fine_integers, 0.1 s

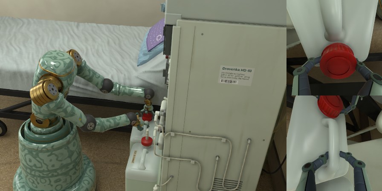R 509 175 283, 39 56 -73, 85 9 52, 12, tips 0 -11 96, 0 12 96. L 509 297 270, 1 3 -100, -99 13 0, 50, tips 0 37 92, 0 -24 93. Camera 701 -1324 1441, -12 84 -53, 99 15 3
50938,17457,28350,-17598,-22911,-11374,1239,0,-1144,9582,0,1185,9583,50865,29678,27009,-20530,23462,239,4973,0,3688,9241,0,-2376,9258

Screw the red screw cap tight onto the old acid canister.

50940,17464,28413,-17603,-22909,-11352,0,0,1513,7698,0,-2225,6887,50863,29676,26972,-20743,23295,249,3487,0,-1086,7535,0,2286,5745
